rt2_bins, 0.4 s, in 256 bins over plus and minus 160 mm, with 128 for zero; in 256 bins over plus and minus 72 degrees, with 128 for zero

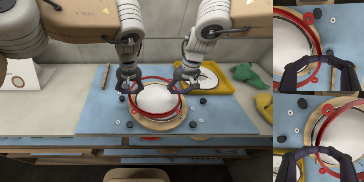R 433 -183 93, 0 1 -100, 0 100 1, 0, tips 0 -8 130, 0 6 131. L 432 25 92, 0 0 -100, 0 100 0, 0, tips 0 7 130, 0 -7 130. Base. Head 0 49. Camera 108 -4 484, 66 0 -75, 0 -100 0

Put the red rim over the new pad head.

0 128 130 128 128 128 128 255 128 128 128 128 128 128 128 130 128 128 128 128 255 128 128 128 128 128 128 127 108 128 128 128
